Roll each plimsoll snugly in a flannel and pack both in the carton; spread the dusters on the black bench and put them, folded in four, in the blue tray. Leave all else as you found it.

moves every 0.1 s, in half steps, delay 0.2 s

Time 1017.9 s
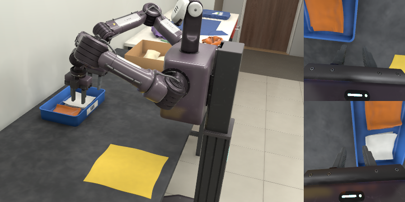C527 R444678627492600499405493530039e510593669 L432678589495600506595507470039e462592516

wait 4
R504498501
hold
R502498502
hold
hold
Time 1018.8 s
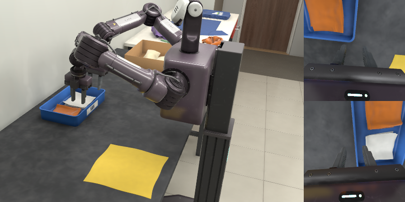C527 R445678627492600499405493530039e511593669 L432678589495600506595507470039e462592516

hold
B499503500
B495511500
B490521500
B485531500
R504496489 B481540500
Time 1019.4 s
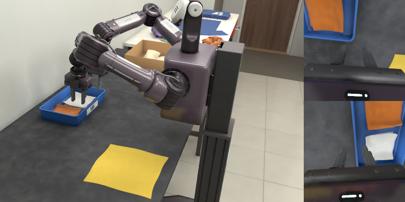C527 R445678626492600499405493530039e511593667 L433678588495600505595507470039e462592514

B478548500
B475553500
B474556501
B473558501
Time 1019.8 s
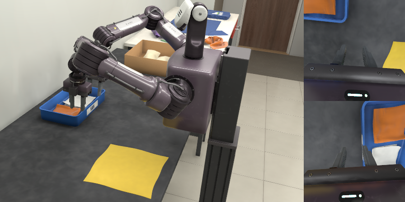C527 R447678607492600499405493530039e513593649 L435678569494600506595507470039e465592495

B473558500
B473557500
B475553500
B478547500
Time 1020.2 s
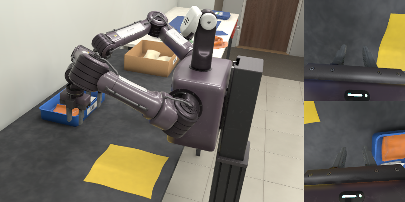C527 R450678582492600499405493530039e517593621 L438678544494600506595507470039e468592468

B481540501
B485532501
B490522500
B494512500
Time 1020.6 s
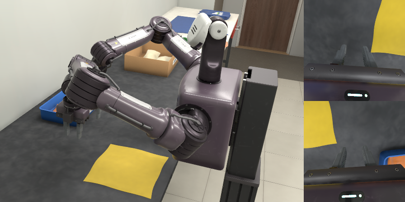C527 R453678557492600499405493530039e519593597 L441678519494600506595507470039e471592444

hold
hold
hold
hold
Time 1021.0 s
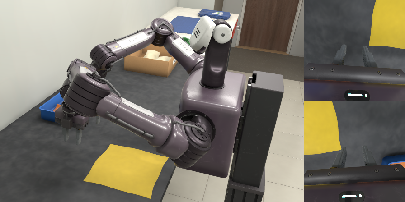C527 R454678548492600499405493530039e520593591 L442678509495600506595507470039e472592438

hold
hold
hold
hold
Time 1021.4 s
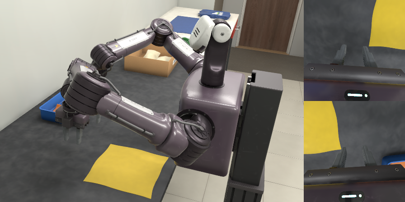C527 R455678549492600499405493530039e520593591 L442678510495600506595507470039e472592438

R524500497e507492503 L523500493
R548502493500500498500e520482508 L546502485498500498500
R569504491500500498500e526486517 L564504475498500498500
R582506490501500496500 L576506473498500498500e507494474
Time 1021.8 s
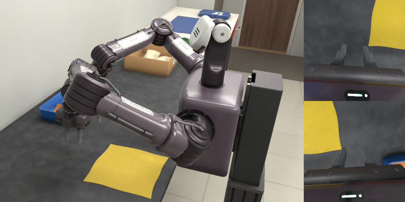C527 R456678548492600499405493530039e521592591 L444678510495600506595507470039e472592436

R585506488501500496500 L580506472497500496500e510492476
R585506488501500496500 L578508473497500496500e506496478
R583506488499500494500 L578508473497500496500
R584508490499500494500 L580506470497500496500
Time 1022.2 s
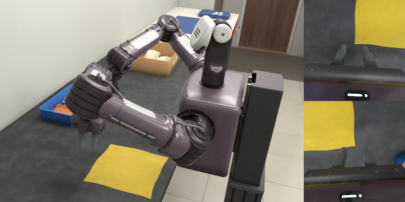C527 R473679546494600500405495530039e528590596 L459679504496600504595505470039e474591430

R586508490501500496500 L580506470495500497500
R583506488501500496500 L576506473497500496500
R565504489 L563506478497500496500e503498493
R544504494499500496500 L542504486
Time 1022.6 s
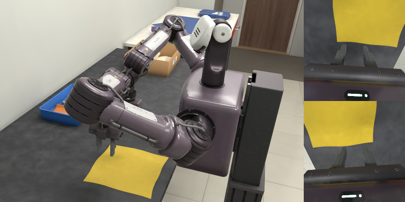C527 R491681543498600500405498530039e534591602 L477681498498600501595502470039e475591425

R524502497 L521502494
L507500497500500498500
hold
hold
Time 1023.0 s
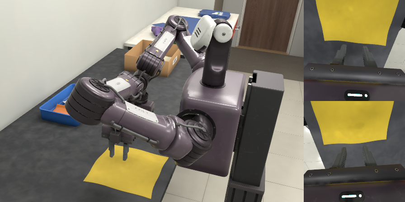C527 R501682542500600500405500530039e536592604 L486682494499600500595501470039e475591424

R502520502e493504495 L504520497
R505544505 L503542493
R506560509500498500500 L502560489
R504566509 L502566491500498500500
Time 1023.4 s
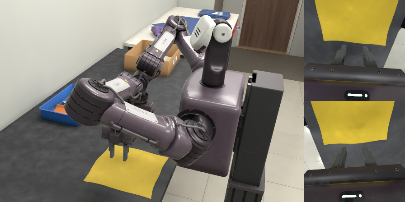C527 R502684542500600500405500530039e536592604 L486684494500600500595500470039e475592424

R503564507 L504566491
R505558505500498502500 L502558491500498500500e486526513
R505548503 L503550495
R502542502e482518493 L504542497500498502500
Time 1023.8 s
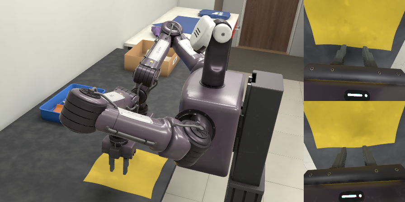C527 R502698544500600500404501529039e532599605 L487698492500600500596500471039e470599426

R502534500 L502534498
R502528500 L500528498
R502522500 L502522500
R502516500 L502516500
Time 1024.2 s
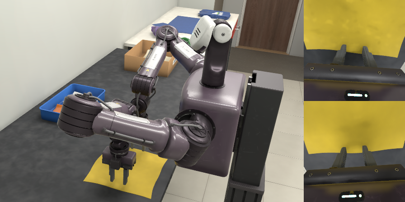C527 R503708545500600500404500528039e528604605 L487708491500600500596500472039e468604429

R502508500 L502508500
R502506500 L502506500
hold
R502506500500500500490 L502506500500500500490
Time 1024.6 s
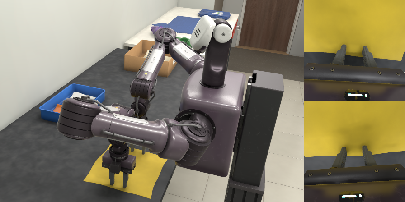C527 R503711545499600500404500528038e527606604 L487711491500600500596500472039e467606430

L502506500500500500490
L502506500502500500490
hold
R502506498500500500495 L502506500500500500497
hold
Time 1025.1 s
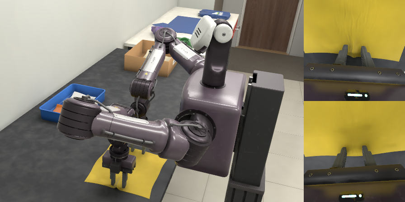C527 R503711545500600500404500528031e527606604 L487711491500600500596500472030e467606430

R500506500
hold
hold
hold
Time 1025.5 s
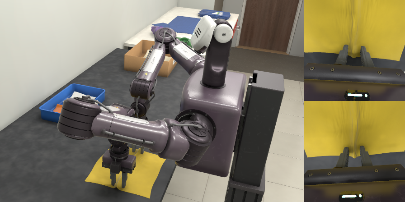C527 R503711545500600500404500528026e526606604 L487711491500600500596500472029e467606430

R502506500500500500490 L502506498500500500490
hold
L502506498500500500497
hold
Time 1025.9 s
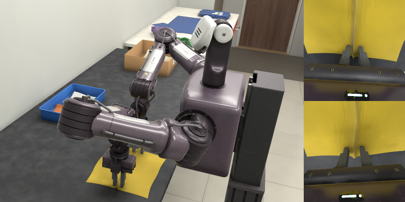C527 R503711545500600500404500528026e526606604 L487711491500600500596500472018e467606430

hold
R502506500500500500497
hold
hold
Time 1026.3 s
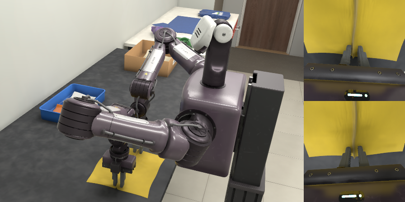C527 R502711545500600500404500528014e526606604 L487711491500600500596500472015e467606430

R502506500500500500493 L502506498500500500492
hold
R502506500500500500497
hold
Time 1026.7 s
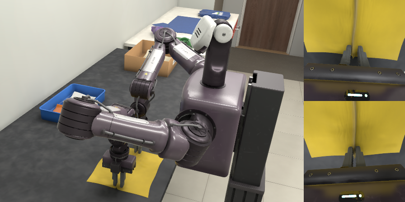C527 R502711545500600500404500528006e526606604 L487711491500600500596500472015e467606430

R502506500500500500504 L502506500500500500497
hold
R502506500500500500495
hold
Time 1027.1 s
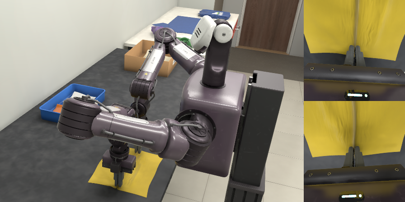C527 R502711545500600500404500528003e526606604 L487711491499600500596501472003e467606431

hold
L502506498502500498490
hold
L502506498500500500500
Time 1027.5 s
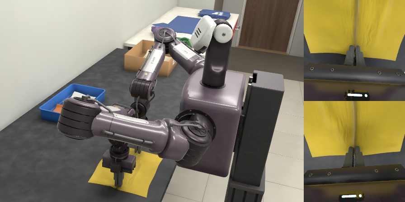C527 R502711545500600500404500528003e526606604 L487711491499600500596500472003e467606431

hold
hold
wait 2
R502496500 L502494498
R502484500 L502484498
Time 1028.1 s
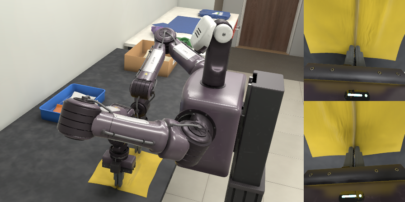C527 R502711545500600500404500528003e526606604 L487711491500600500596500472003e467606430

R502468500 L502468500
R504458499 L504458499
R504456499 L504456497e512472489
R502456500 L504456497
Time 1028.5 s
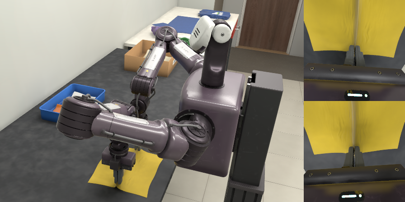C527 R502707545500600500404500528003e528604605 L487707491500600500596500472003e468604429

R500456500e516474499 L502456500
R500456500e518474501 L500456500
R502452500e521476502 L502452500
R504448499 L504448499
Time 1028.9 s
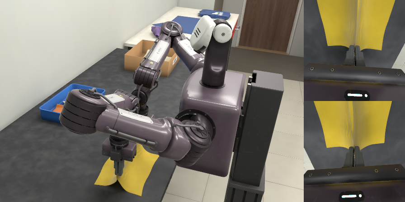C527 R502697545500600500404500528003e532599605 L487697491500600500596500472003e471599426

R504448499 L502448500
R502450500 L500450500
R498460500500496500500 L500460498500498500500
R496472499500494500500 L500472498500494500500e511484494
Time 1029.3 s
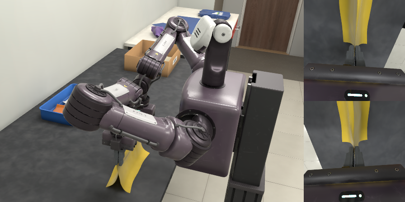C527 R503686545499600500404499528003e537594606 L487686491500600500596500472003e474594422

R482482499500490500500e501476485 L491482498500488502500e514478497
R463488499500484502500e495468474 L485488497500484502500e516476497
R443490499501480504500e483478473 L476490492500482502500e511486494
R431492499501480504500e472490471 L472492491500482502500e504498491
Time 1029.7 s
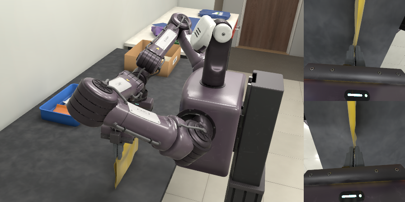C527 R499680545499600500402500522003e539590605 L485680491499600500598501478003e477589420

R422494499500482502500e463494468 L466494492500480502500
R418494497500482502500e461498467 L464494493501480504500
R422496497501482504500e463498466 L466496492501482504500
R430498497501482504500e465500466 L468498494498484502500e504494501
